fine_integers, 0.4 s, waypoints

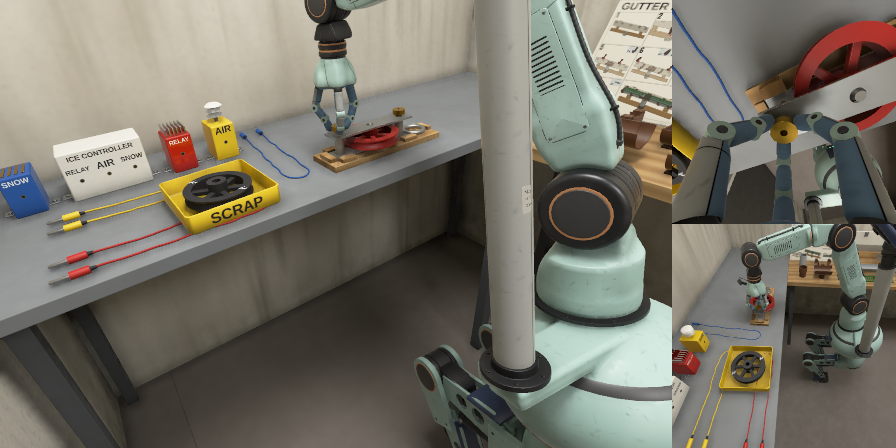R 480 186 889, -1 1 -100, -72 -69 0, 25, tips 0 -21 146, 18 10 145, -18 10 146. Base. Camera -332 548 1180, 78 -32 -53, -42 -90 -8
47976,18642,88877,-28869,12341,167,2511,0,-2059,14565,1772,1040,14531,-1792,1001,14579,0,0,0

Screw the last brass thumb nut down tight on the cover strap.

47984,18636,89000,-28236,13789,94,3491,0,-2673,14600,2300,1282,14565,-2280,1280,14614,-14,-1,0
